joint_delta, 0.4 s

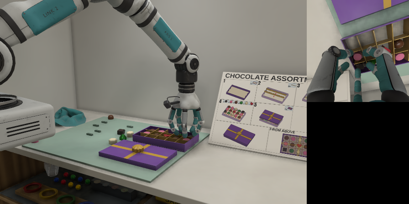R joints 12 51 81 0 49 -41, 674 -134 64, 0 0 -100, 88 47 0, 49, tips 0 -33 147, 32 -10 147, 19 26 147, -19 26 147, -31 -10 147. Torso joints 734. Base. Camera -185 -714 401, 74 64 -21, 65 -76 -1

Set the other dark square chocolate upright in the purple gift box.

R459467547500486622496t500501500i498500500m499499500r501499500l501501500 B500500500
